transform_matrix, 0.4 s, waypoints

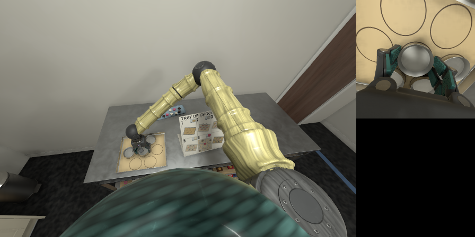R 557 81 837, 0 1 -100, 21 98 1, 77. Base. Head -20 50. Camera 123 -27 1627, 60 -22 -77, -34 -94 0
matrix: -0.979 0.205 0.002 0.557 0.205 0.979 0.006 0.081 0.000 0.006 -1.000 0.837; gripper: 0.077
base: 0.000 0.000 0.000
head: -0.349 0.873

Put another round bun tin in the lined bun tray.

matrix: -0.979 0.206 0.004 0.557 0.206 0.979 0.008 0.081 -0.002 0.009 -1.000 0.832; gripper: 0.073
head: -0.347 0.872
